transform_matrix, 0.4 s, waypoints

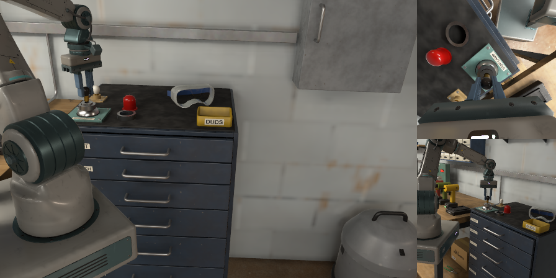R 312 408 81, 1 1 -100, -97 -23 -1, 23. Base. Camera -101 -628 425, 61 67 -43, 75 -66 3
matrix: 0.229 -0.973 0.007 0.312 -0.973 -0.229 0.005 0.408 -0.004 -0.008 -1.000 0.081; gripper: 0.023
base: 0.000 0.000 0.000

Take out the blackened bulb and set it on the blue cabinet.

matrix: 0.230 -0.973 -0.003 0.367 -0.973 -0.230 0.003 0.439 -0.004 0.002 -1.000 0.091; gripper: 0.014
base: 0.001 0.000 -0.001
